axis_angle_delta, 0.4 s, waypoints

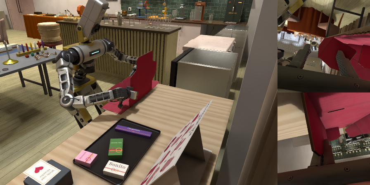R 467 -48 849, 2 91 -41, -100 1 -1, 3. L 283 250 827, -2 -94 -34, 100 -2 0, 62. Base. Camera 1047 -1068 1445, -43 79 -45, 88 48 0

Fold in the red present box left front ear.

right position: 0.0 0.0 -0.6; rotation: -0.94 -0.28 -0.18 1.0; gripper: 0.0
left position: 1.5 -4.9 1.0; rotation: -0.04 -0.04 1.00 2.2; gripper: 7.0
base: 0.0 0.0 0.0
